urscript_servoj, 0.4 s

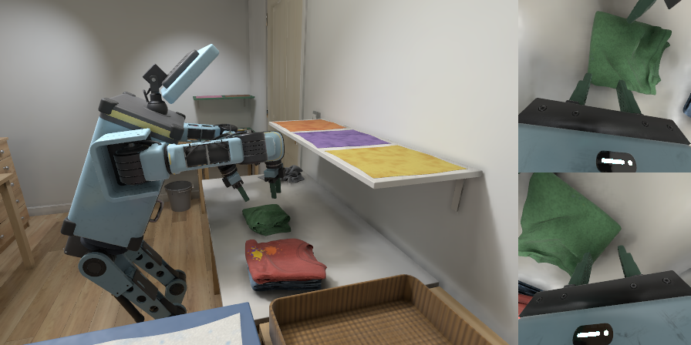R joints 120 3 -106 74 -87 75 -74, 550 25 100, 10 -1 -99, 58 81 5, 47. L joints 107 18 -95 125 53 -95 110, 411 21 102, 45 -1 -89, 5 -100 4, 46. Torso joints 420. Base. Camera 232 -1105 598, 20 92 -33, 98 -21 -1
servoj([2.0966, 0.0566, -1.8477, 1.2890, -1.5099, 1.3091, -1.2951]) # right
rq_move(146) # right
servoj([1.8683, 0.3084, -1.6650, 2.1758, 0.9331, -1.6651, 1.9221]) # left
rq_move(148) # left
set_torso([0.420])
set_base([0.000, 0.000, 0.0000])

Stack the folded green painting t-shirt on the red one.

servoj([2.0880, 0.0066, -1.8477, 1.2362, -1.5134, 1.3411, -1.5670]) # right
rq_move(143) # right
servoj([1.8549, 0.3608, -1.6644, 2.1995, 0.9113, -1.6283, 1.9079]) # left
rq_move(141) # left
